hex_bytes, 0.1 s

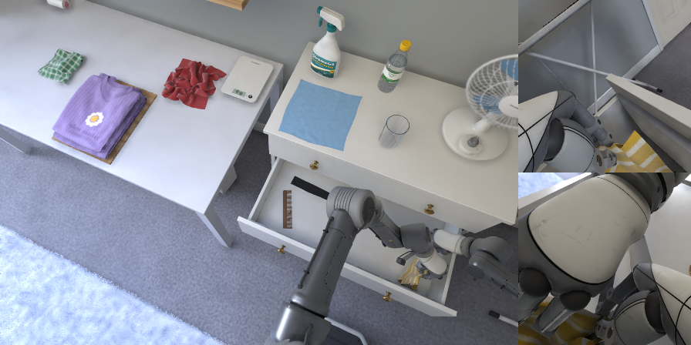R 567 1267 222, 2 100 -1, -79 2 61, 0, tips 19 49 132, 27 61 137, 5 54 135, -12 51 131. L 525 1267 136, 3 100 -6, -79 6 61, 0, tips 18 -46 133, 25 -58 137, 9 -56 136, -11 -52 131. Base. Camera 1413, -5 92 39, 100 5 0

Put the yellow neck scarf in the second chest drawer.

80C83C8398147EF7FFFFF80080080080080080080080080080080080080A84183A81B7F3804FFF800800800800800800800800800800800800800800800
